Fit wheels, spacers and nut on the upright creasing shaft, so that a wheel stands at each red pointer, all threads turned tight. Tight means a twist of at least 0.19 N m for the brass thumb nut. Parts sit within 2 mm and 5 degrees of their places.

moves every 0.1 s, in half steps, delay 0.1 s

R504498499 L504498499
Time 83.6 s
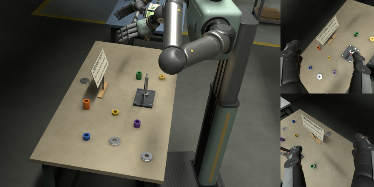C536 R495717733436560453442501581126t500425645i523574647m500574647r477574647e606703785 L507691628451574546585528545126t500576645i523426647m500426647r477426647e543662526

B500504502
B500513508
B500526515
L503500486 B500538522
B500549528
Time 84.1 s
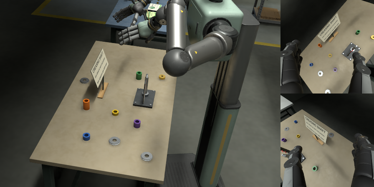C536 R493718720438560450438502579126t500425645i523574647m500574647r477574647e602703775 L509691615449574544583528549126t500576645i523426647m500426647r477426647e550662513

B500556533
R502496495 B499561536
B499563537
B499562537
B499557534
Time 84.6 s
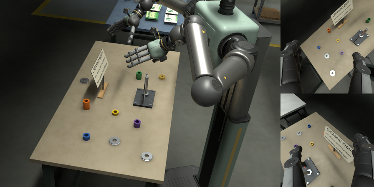C536 R490717669445560442428501570126t500425645i523574647m500574647r477574647e590703740 L520691567443574537575528559126t500576645i523426647m500426647r477426647e573662474

B499551531
B500543525
B500533520
B500519512
hold
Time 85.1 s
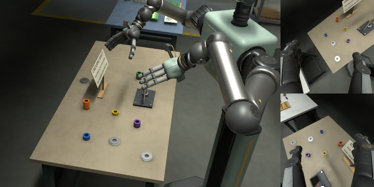C536 R492717636450560438422501563126t500425645i523574647m500574647r477574647e585703717 L531691537440573532570528566126t500576645i523426647m500426647r477426647e591662450

hold
hold
hold
hold
hold
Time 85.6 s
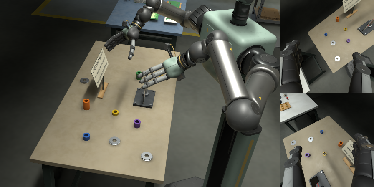C536 R491717639450560437422501563126t500425645i523574647m500574647r477574647e585703717 L530691540440574532570528566126t500576645i523426647m500426647r477426647e591662451

hold
hold
L501498504
hold
hold
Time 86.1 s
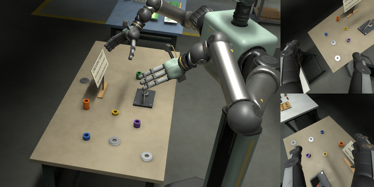C536 R491717638450560438422501563126t500425645i523574647m500574647r477574647e585703717 L530691539440574532570528566126t500576645i523426647m500426647r477426647e591662450

Ri500506498r500506498
Ri500516492r500516492
Ri500516492r500516492
Ri500522486r500522486
hold
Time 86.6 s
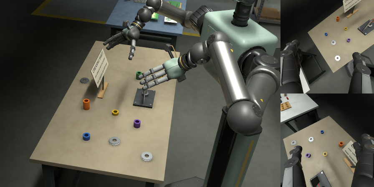C536 R491717638450560438422501563126t500425645i523592638m500574647r477592638e585703717 L530691539440574532570528566126t500576645i523426647m500426647r477426647e591662450

Ri500509493r500509493
Ri500504496r500504496
hold
R502500495t500502500m500498500
R496512484t500506500m500495500
R489526470502500499500t500509500m500492500
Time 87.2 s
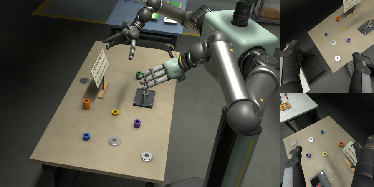C536 R491718637450560438422501563126t500426645i523599633m500572647r477599633e584703717 L530691539440574532570528566126t500576645i523426647m500426647r477426647e591662450

R480546452504500499500t500510500m500490500
R473558438506500498500t500510500m500490500
R470566430505500496500t500508500m500490500
R471564434505500496500t500507499m500489499e420442504
R480550452506500498500t500506499m500489499
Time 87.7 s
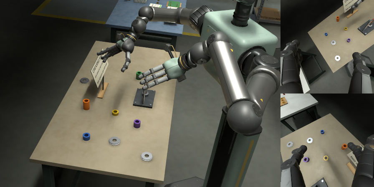C536 R483734620452564440422501563097t500440646i523598633m500555647r477598633e568694718 L530691539440574532570528566126t500576645i523426647m500426647r477426647e591662450

R490534467t500506500m500489500
R492524473502502499500t500507500m500490500e456462497
R493524475t500508500m500494500e456472491
R490524474502500499500t500509500m500495500e458494484
R488528473504500499500t500509499m500497500e466534478
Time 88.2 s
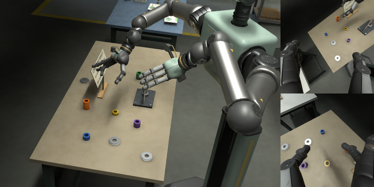C536 R480742613453566441423501563076t500449645i523598633m500543646r477598633e556686716 L531691539440574532570528566126t500576645i523426647m500426647r477426647e591662450

R486530469504500499500t500505500m500499500e475572467
R489534464503498497500t500503500i500503497m500488499r500503497e478588459
R491534463503498497500t500497500i500504496m500499500r500504496
R485546454505500496500t500501500
R476560441507500495500t500504500
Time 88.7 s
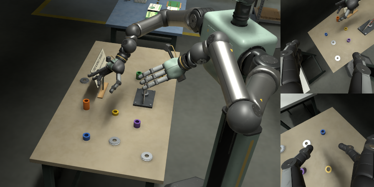C536 R475751604455569443422501563065t500453645i523598633m500537646r477598633e550706705 L530691539440574532570528566126t500576645i523426647m500426647r477426647e591662450

R470570430507500495500t500511499i500503497m500486498r500503497
R470572430507500495500t500500499i500504497m500501500r500504497
R473574431507500495500t500501500i500505496r500505496
R472574436506500498500t500500501m500507501
R472574442506500498500t500500501m500504500
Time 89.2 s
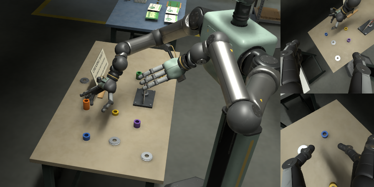C536 R466770586458574447422501563062t500458645i523600631m500538646r477600631e541725683 L530691539440574532570528566126t500576645i523426647m500426647r477426647e591662450

R474574448506500498500
R479562461504500499500m500501500
R485546476e488512462
R492526490502502499500e491504480
R499508496
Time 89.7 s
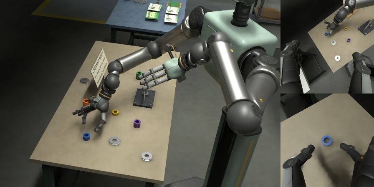C536 R460787575460577450422500563064t500458645i523602629m500540646r477602629e537730670 L530691539440574532570528566126t500576645i523426647m500426647r477426647e591662450

hold
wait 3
R503498501
hold
R504496500
hold
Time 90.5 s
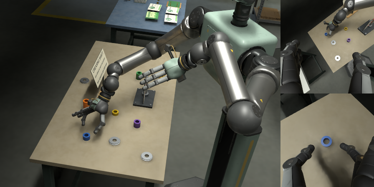C536 R460788574460577450422500563064t500458645i523603629m500540646r477603629e537731670 L530691539440574532570528566126t500576645i523426647m500426647r477426647e591662450

R503498501
hold
R499502498t500502499m500498500
R495516491t500505499m500495500
R490528484t500505500
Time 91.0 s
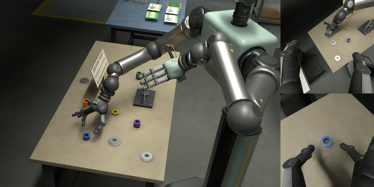C536 R459789574460577450422500563061t500460645i523603629m500538646r477603629e537731669 L530691539440574532570528566126t500576645i523426647m500426647r477426647e591662450

R489534481t500505500m500495500
R491532482t500505500m500495500
R494524489t500505500m500495500
R498514494t500505500m500495500
R499506498t500505500m500495500
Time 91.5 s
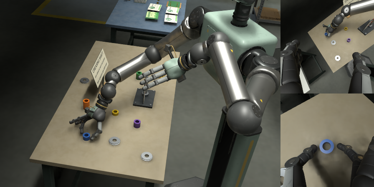C536 R457797570460577450422500563047t500466645i523603629m500531647r477603629e537733663 L530691539440574532570528566126t500576645i523426647m500426647r477426647e591662450

Rt500505500m500495500
Rt500505500m500495500
Rt500505500m500495500
Rt500505500m500495500
Rt500505500m500495500
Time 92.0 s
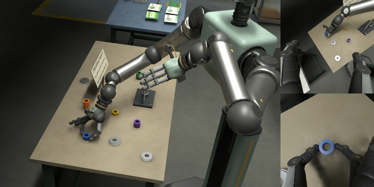C536 R456797570460577450422500563031t500474645i523603629m500523647r477603629e537733663 L530691539440574532570528566126t500576645i523426647m500426647r477426647e591662450

Rt500505500m500495500
Rt500502499m500497499
Rt500514495i500498502m500478491r500498502
Rt500525489i500495504m500463480r500495504
R503492501t500531485i500493506m500456473r500493506
R503474501i500494505m500457474r500494505
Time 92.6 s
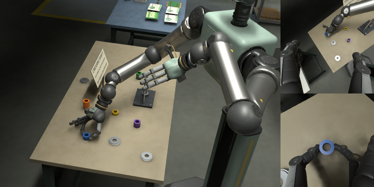C536 R457797570460577450422500563026t500476644i523598633m500521645r477598633e537733663 L530691539440574532570528566126t500576645i523426647m500426647r477426647e591662450

R502452499500498500500i500494505r500494505
R508428497500490500500i500493505r500493505e481478511
R517412494500484500500e474470516
R530404489500476500500
R544404482500472500500i500496502r500496502
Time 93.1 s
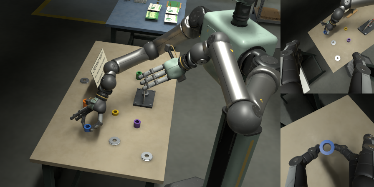C536 R462775568467577445414500551026t500477644i523590639m500521645r477590639e532728667 L530691539440574532570528566126t500576645i523426647m500426647r477426647e591662450

R556408477497468499500
R565416474499468498500i500495503r500495503
R569420473499468498500i500495503r500495503
R574426469499468498500
R574432471500470500500e468464495
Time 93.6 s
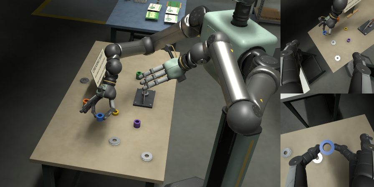C536 R478756561482577438404500528026t500477644i523583643m500521645r477583643e527722666 L530691539440574532570528566126t500576645i523426647m500426647r477426647e591662450

R569440473500476500500e466456500
R554454480499482498500e471460502
R539470486499488498500e478470499
R519484493e489484498
hold
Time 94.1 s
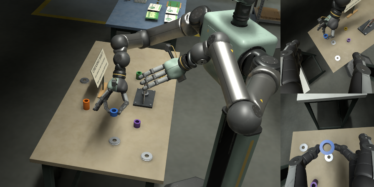C536 R490746556491577436401500514026t500477644i523582644m500521645r477582644e520713667 L530691539440574532570528566126t500576645i523426647m500426647r477426647e591662450

R503498501
hold
B499499500
B497495498
B492487494
B486478491
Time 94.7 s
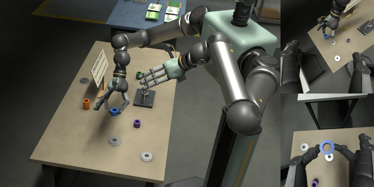C536 R491746559491577437401500514026t500477644i523582644m500521645r477582644e522713671 L530691541441573533570528565126t500576645i523426647m500426647r477426647e591662453

B481470488
B476463484
B472456481
B469451479
B466448478
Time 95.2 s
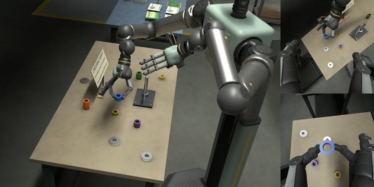C536 R495746593487577437402500521026t500477644i523582644m500521645r477582644e532713702 L533691573443574536574528561126t500576645i523426647m500426647r477426647e588661480

B464446476
B463444475
B464443475
B464444476
B464445476
